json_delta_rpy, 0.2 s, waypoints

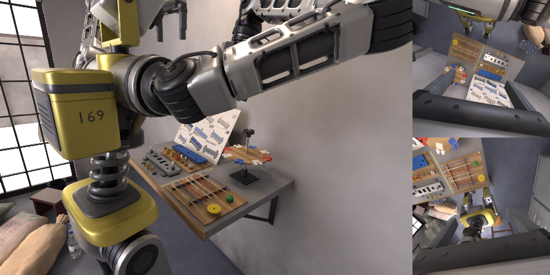R 247 -166 397, -24 14 -96, -19 -98 -10, 110. L 263 96 548, 0 0 -100, 0 100 0, 110. Base. Camera -196 -496 454, 70 64 -32, 68 -73 3

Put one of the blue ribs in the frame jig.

{"right": {"position": {"x": 7.4, "y": -9.8, "z": -2.2}, "rotation": {"roll": -4.8, "pitch": -3.0, "yaw": 1.4}}, "left": {"position": {"x": -0.2, "y": -0.2, "z": 0.2}}, "base": {"forward": -0.2, "left": 0.0, "turn_left": 0.0}}
